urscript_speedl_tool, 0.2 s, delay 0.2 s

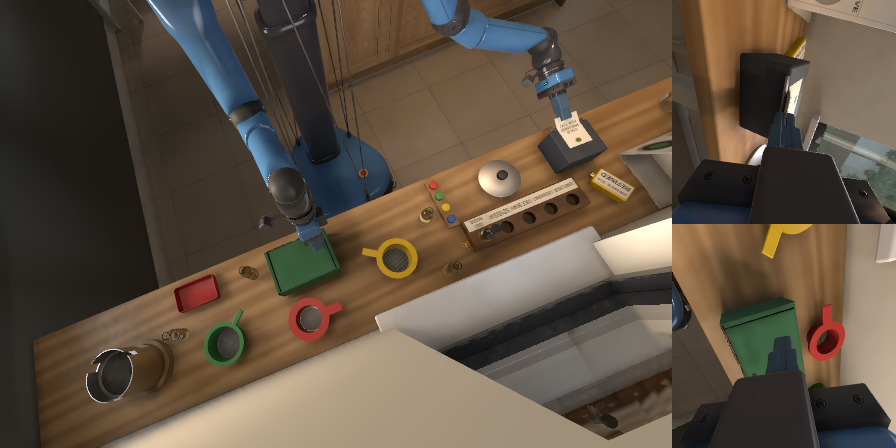R -125 775 176, 14 93 -35, 35 -37 -86, 0. L 594 853 568, 31 37 -87, 13 -93 -35, 0. Base. Camera 1741, -10 95 28, 99 10 0

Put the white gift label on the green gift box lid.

speedl(in_tool([0.000, 0.000, 0.000, 0.00, 0.00, 0.00]), a=5) # right
rq_move(255) # right
speedl(in_tool([0.000, 0.013, -0.005, 0.00, 0.00, 0.00]), a=5) # left
rq_move(255) # left
set_base([0.000, 0.000, 0.00])
